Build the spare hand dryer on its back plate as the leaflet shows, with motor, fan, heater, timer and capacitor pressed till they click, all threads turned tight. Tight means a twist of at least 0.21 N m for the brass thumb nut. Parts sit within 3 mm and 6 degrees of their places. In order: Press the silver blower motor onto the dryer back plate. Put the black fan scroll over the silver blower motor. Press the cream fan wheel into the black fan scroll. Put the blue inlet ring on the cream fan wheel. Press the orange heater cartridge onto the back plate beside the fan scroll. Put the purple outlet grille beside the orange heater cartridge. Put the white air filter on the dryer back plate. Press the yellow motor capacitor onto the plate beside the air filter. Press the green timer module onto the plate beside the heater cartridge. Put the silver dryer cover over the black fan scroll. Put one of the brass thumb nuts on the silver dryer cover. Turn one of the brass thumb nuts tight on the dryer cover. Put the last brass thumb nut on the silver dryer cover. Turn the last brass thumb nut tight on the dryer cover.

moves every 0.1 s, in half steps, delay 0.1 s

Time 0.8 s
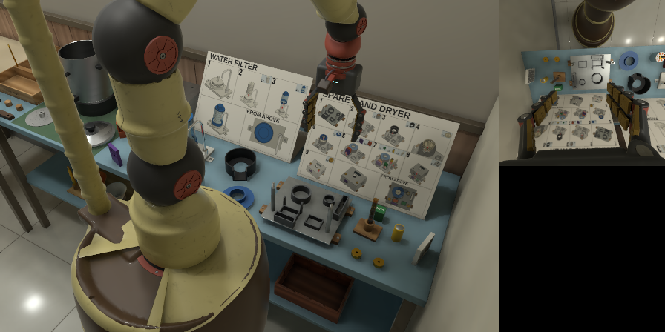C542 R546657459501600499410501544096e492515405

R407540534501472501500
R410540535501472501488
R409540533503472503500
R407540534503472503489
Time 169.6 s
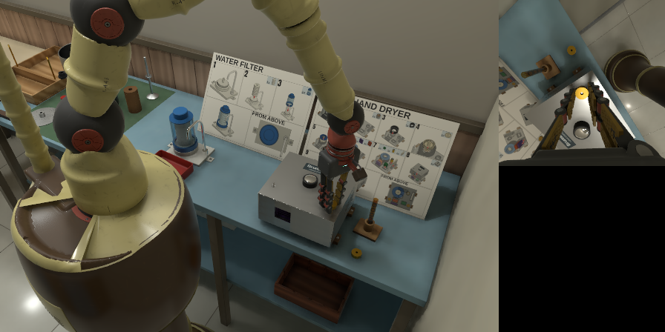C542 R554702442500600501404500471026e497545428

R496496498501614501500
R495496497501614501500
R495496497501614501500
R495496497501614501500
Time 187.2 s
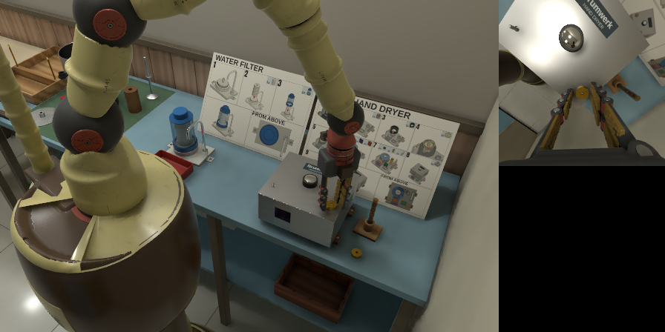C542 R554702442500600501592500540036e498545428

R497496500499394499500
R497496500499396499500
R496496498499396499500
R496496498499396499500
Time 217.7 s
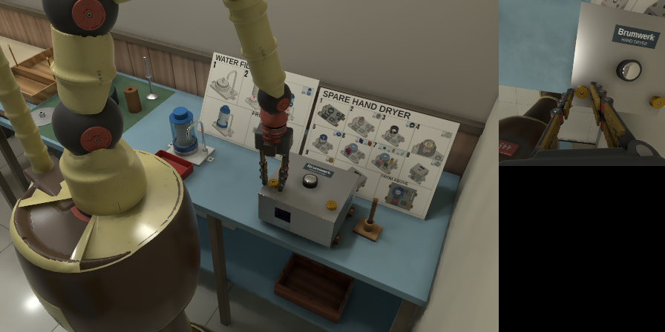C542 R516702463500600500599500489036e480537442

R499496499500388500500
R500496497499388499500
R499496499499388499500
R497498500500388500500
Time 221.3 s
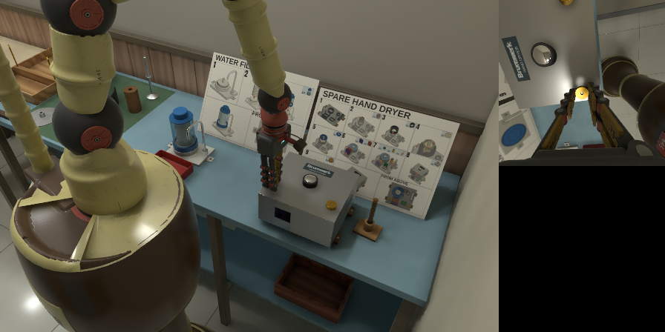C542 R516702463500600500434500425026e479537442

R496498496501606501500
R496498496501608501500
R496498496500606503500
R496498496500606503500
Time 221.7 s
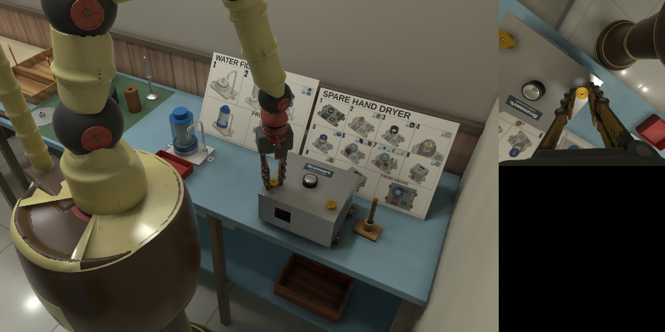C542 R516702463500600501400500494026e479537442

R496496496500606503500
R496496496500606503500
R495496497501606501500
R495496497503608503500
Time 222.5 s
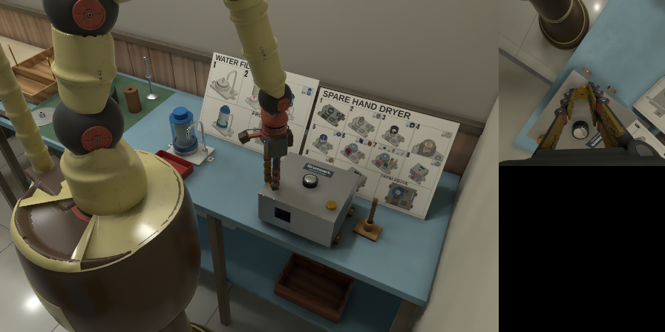C542 R516702463500600501493499600026e480536442

R496498498503606503500
R496496498503606503500
R496496498501606501500
R496496498501606501500
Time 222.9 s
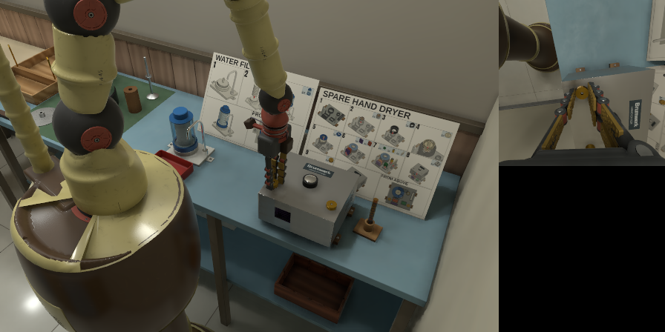C542 R516702463500600501565499576026e480536442

R496498498501606501500
R497496497501606501500
R497496497501606501500
R497496497500606503500
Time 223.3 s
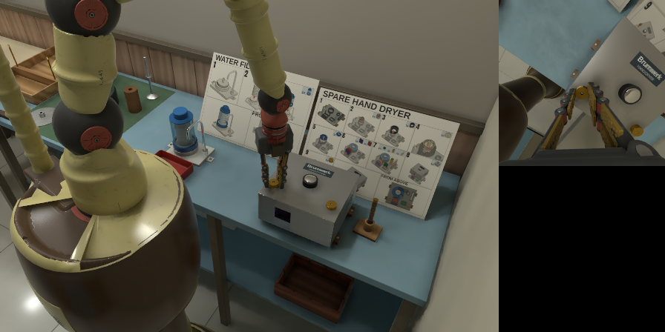C542 R516702463500600502600500508026e480536442

R497496497500604503510
R497496497500604503500
R497496497500598503500
R497496497501562501500
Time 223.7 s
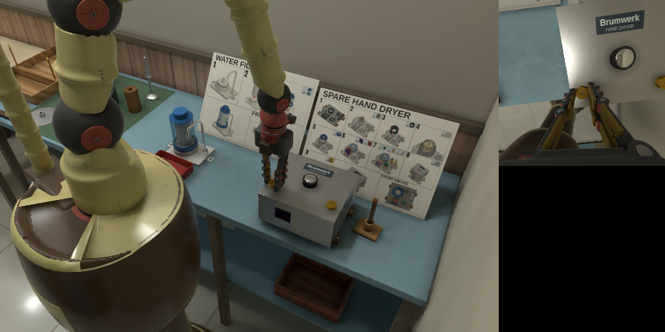C542 R516702463501600501571500430026e481536442

R497496497501524501500
hold
R500498500
hold
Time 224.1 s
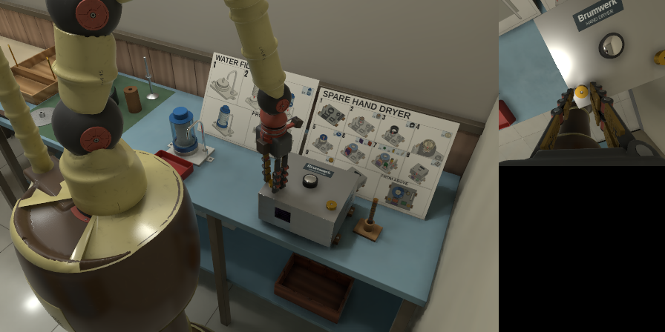C542 R516702463500600501563501423036e481536442

hold
hold
hold
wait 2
R499498499499454499500
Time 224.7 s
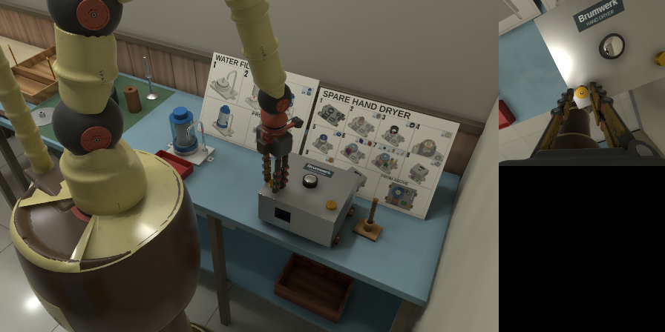C542 R516702463500600501564501423036e481536442

R499498499499406499500
R497496500499388499500
R499496499499388499500
R499496499499388499500
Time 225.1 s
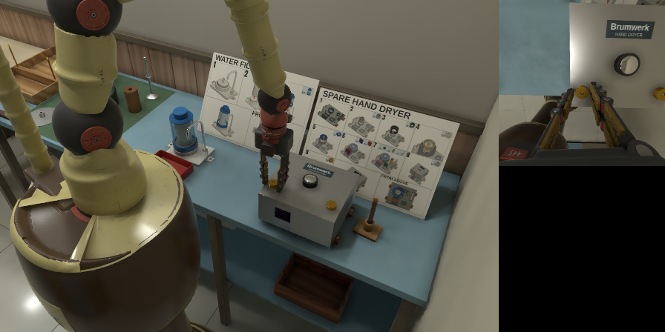C542 R516702463500600501597500477036e481536442

R499498499500388500500
R499498499501388499500
R499498499500388497500
R499496499499388499500
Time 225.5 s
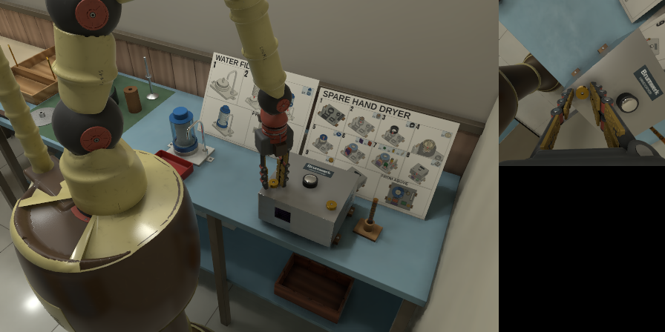C542 R516702463500600502583499556036e480536442

R499496499499388499500
R499496499499388499500
R496498498499388499500
R496498498500388500500
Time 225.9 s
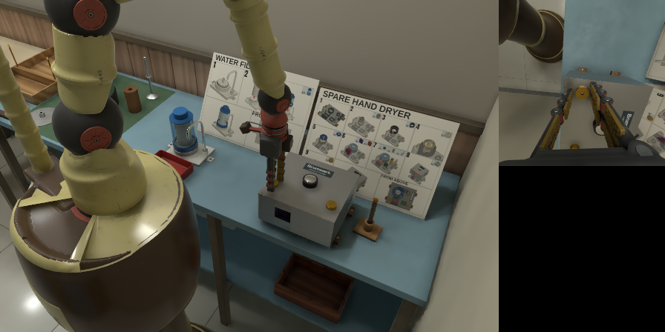C542 R516702463500600501514499599036e480536442

R499498499500388500500
R499496499500388497500
R499496499500388497500
R499496499499388499500
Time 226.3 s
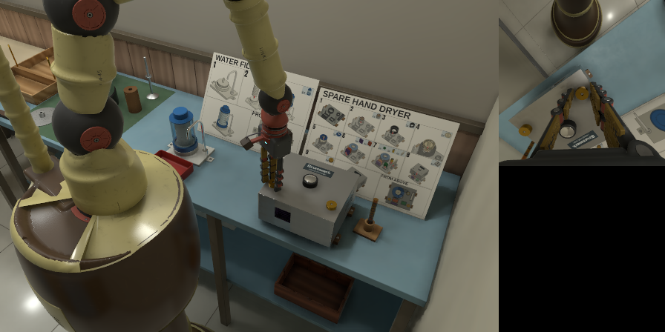C542 R516702463500600502436499577036e480537441

R499498499499388499500
R499498499499386499500
R499496499500388497500
R497496500500388497500
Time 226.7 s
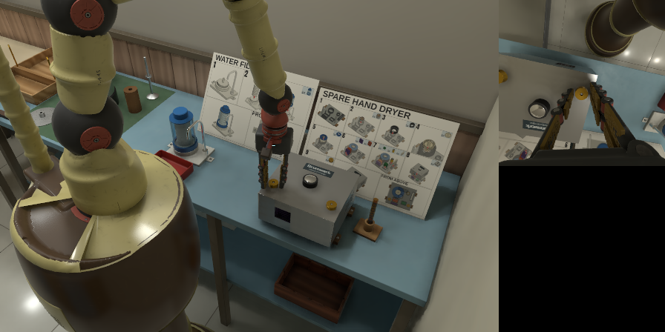C542 R516702463499600501400499504036e479537441

R497498500499388499500
R499498499499388499500
R499498499499388499500
R499496499500388497500
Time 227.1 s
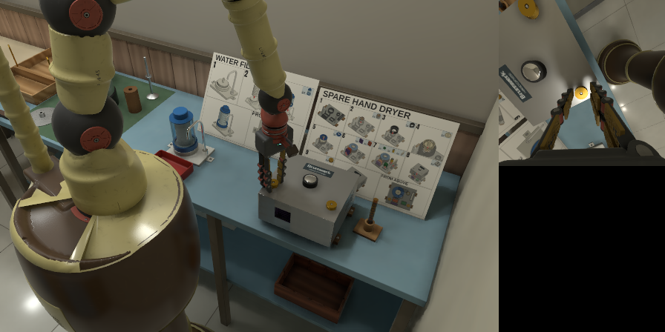C542 R516702463500600501429500429036e479537442

R499496499500388497481
R499496499499388499500
R499496499499396499500
R499498499500434500500
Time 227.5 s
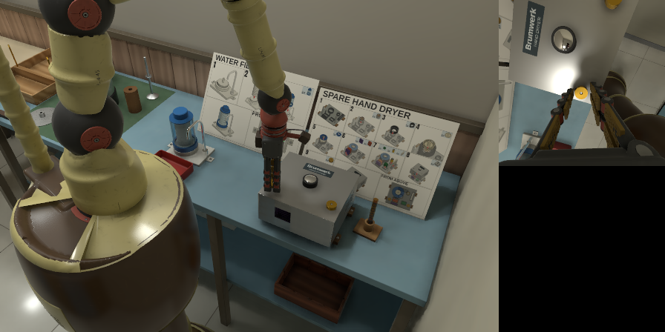C542 R516702463500600501494501400036e479537441

R499498499500476500500
hold
hold
hold
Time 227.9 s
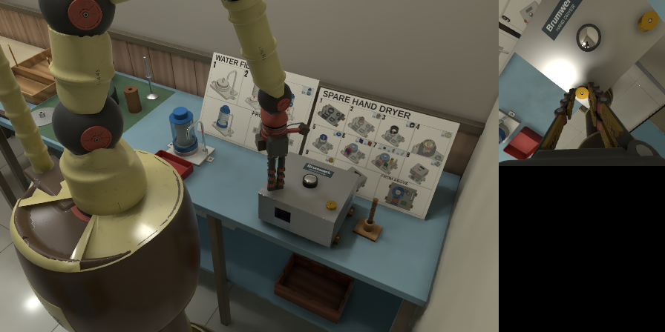C542 R516702463500600501524501403027e479537441

hold
R497498497500546500500
R497498497501592501500
R497498497501612501500
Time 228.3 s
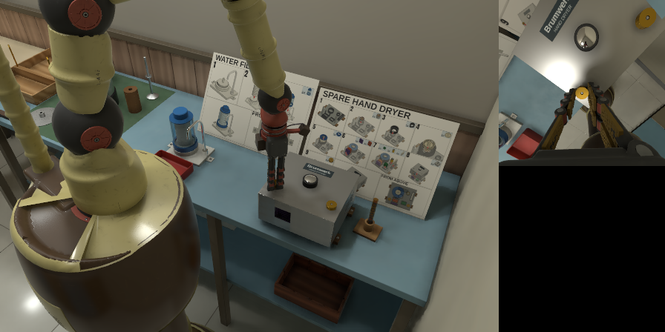C542 R516702463500600501502501400026e479537442

R496498496501612501500
R496498496501614501500
R496498496501614501500
R496498496503614500500
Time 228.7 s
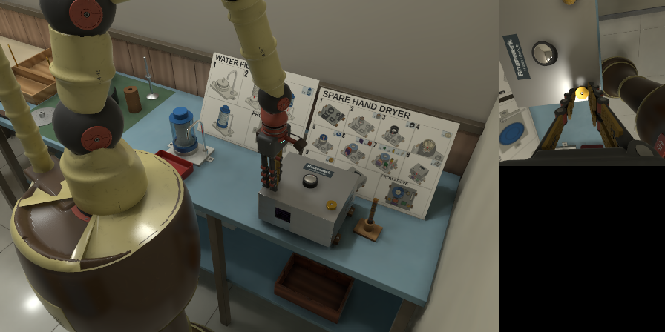C542 R516702463500600500427500431026e479537442

R496498496503612500500
R496498496501612501500
R496498496501614501500
R496498496501614501500
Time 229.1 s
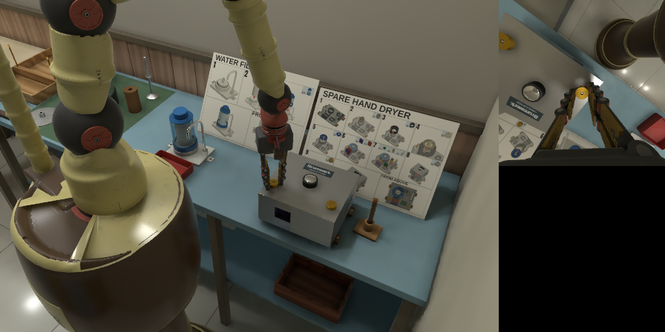C542 R516702463501600501400501507026e479537442

R496498496501612501500
R496498496503612503500
R496498498503614503500
R496498498503614503500
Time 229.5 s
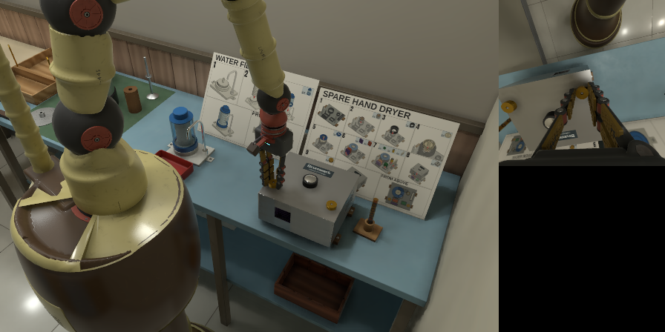C542 R516702463501600501438500578026e479537442

R496496498503612503500
R496496498503612503500
R497496497503614503500
R497496497501614501500
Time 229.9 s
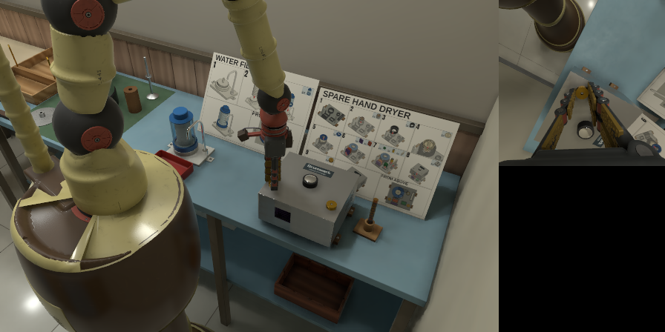C542 R516702463501600500505500600026e479537442

R497496497501612501500
R497496497503612500500
R497496497503612500500
R497496497501612501500
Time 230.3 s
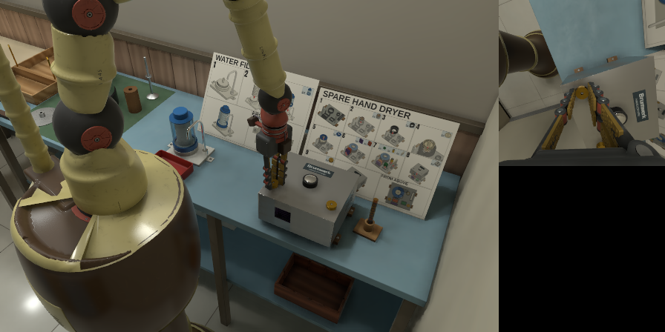C542 R516702463500600500578500563026e480537442

R497496497501612501500
R497496497501612501500
R497496497501612501510
R497496497501612501500
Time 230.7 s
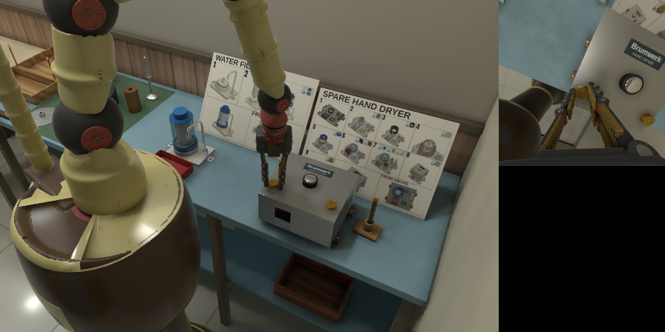C542 R516702463500600501597500475026e480536442

R497496497500604503500
R497496497500566503500
hold
R500498500500504500500
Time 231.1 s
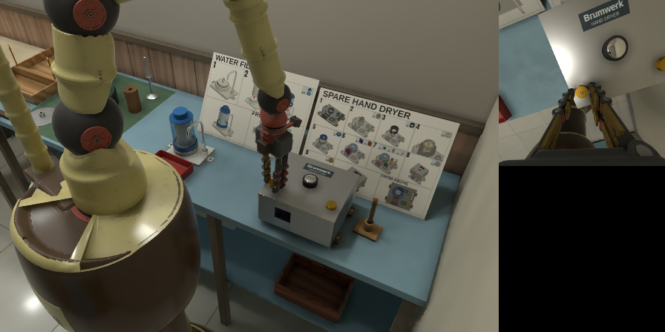C542 R516702463500600501566501424036e480536442

hold
hold
hold
hold
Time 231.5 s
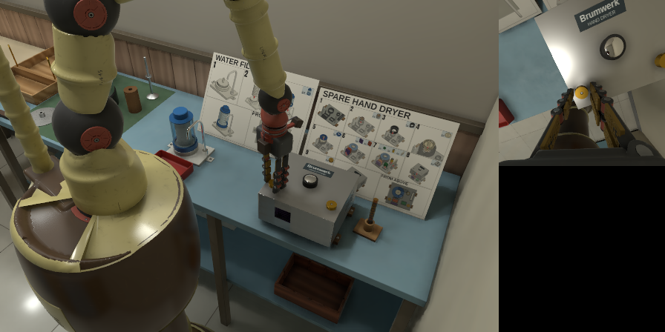C542 R516702463500600501565501424036e480537442

R497496497500454500500
R497498497500408500500
R499498499500388497500
R499496501500388497500
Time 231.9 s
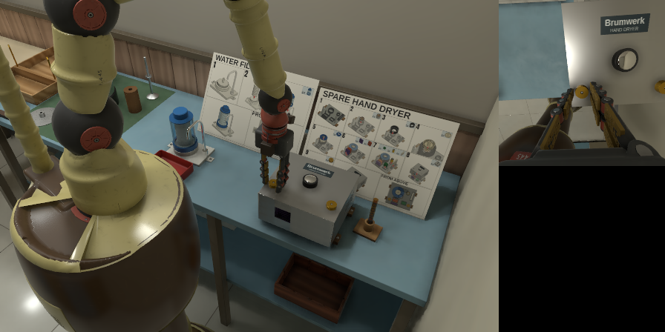C542 R516702463500600501591501458036e480537442

R497496500499388499500
R499496499500388500500
R499498499500388500500
R499496499499388499500
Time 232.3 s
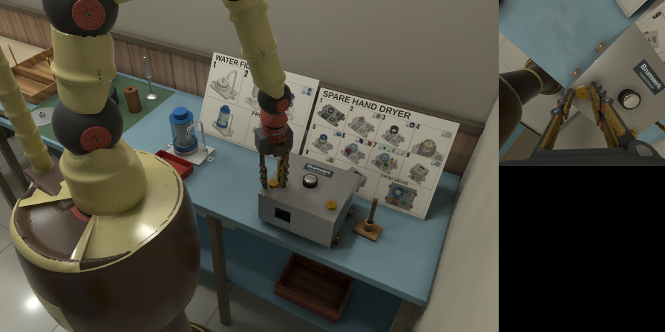C542 R516702463500600501587500549036e480537442

R499496499499386499500
R499496499500386500500
R499498499500388500500
R499498499499388499500
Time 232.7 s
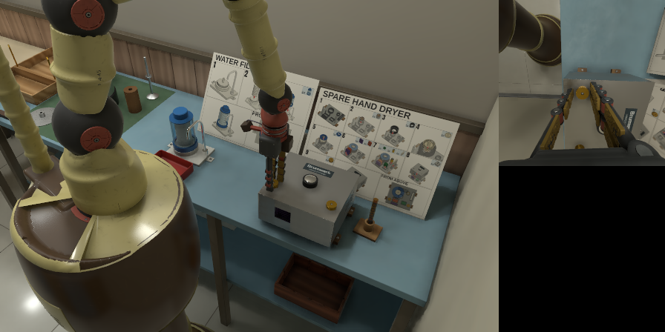C542 R516702463499600501532499595036e480537442

R499498499499388499500
R499498499500388500500
R497498497500388500500
R497498497501388499500
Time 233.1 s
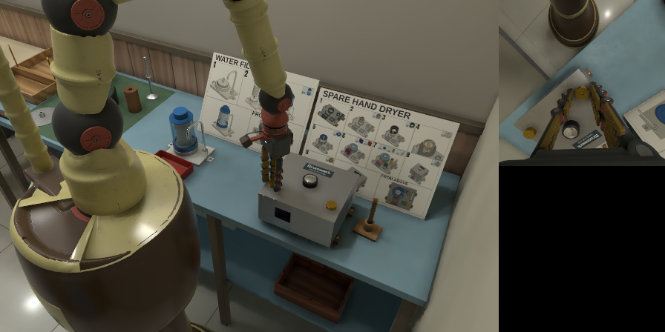C542 R516702463499600500443499582036e480537442

R497496500500388497500
R497496500499388499500
R499496499499388499500
R499498499499388499500
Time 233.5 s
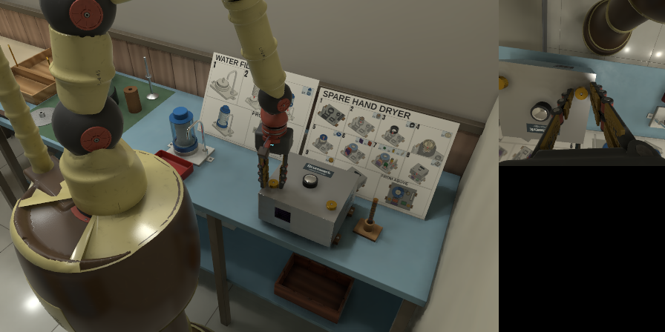C542 R516702463500600500401500513036e479537442

R499498499499388499500
R499496499500388500500
R499496499500388500500
R499498499501388499500
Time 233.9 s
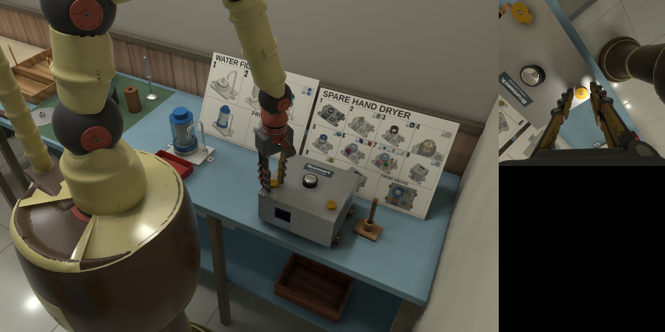C542 R516702463499600500417500444036e479537442

R497498500500388497500
R499496499499388499481
R499496499499388499500
R499496499500396500500
